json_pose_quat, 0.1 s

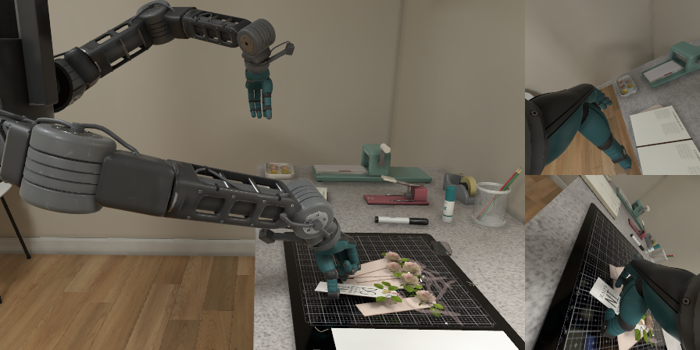R 712 -207 10, 29 -12 -95, 40 92 0, 29, tips 16 17 107, 16 77 108, 6 44 74, -10 40 66. L 576 299 259, 13 -10 -99, 12 -99 12, 96, tips 15 12 123, 21 -106 124, 4 -106 125, -13 -107 122. Camera 547 -973 458, 2 96 -28, 100 -1 2
{"right": {"position": [0.712, -0.207, 0.010], "rotation": [0.157, 0.201, 0.967, -0.031], "gripper": 0.029, "thumb": [0.016, 0.017, 0.107], "index": [0.016, 0.077, 0.108], "middle": [0.006, 0.044, 0.074], "ring": [-0.010, 0.040, 0.066]}, "left": {"position": [0.576, 0.299, 0.259], "rotation": [0.055, 0.995, 0.062, 0.063], "gripper": 0.096, "thumb": [0.015, 0.012, 0.123], "index": [0.021, -0.106, 0.124], "middle": [0.004, -0.106, 0.125], "ring": [-0.013, -0.107, 0.122]}}

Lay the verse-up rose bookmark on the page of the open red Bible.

{"right": {"position": [0.712, -0.207, 0.006], "middle": [0.007, 0.044, 0.075], "ring": [-0.010, 0.040, 0.067]}}
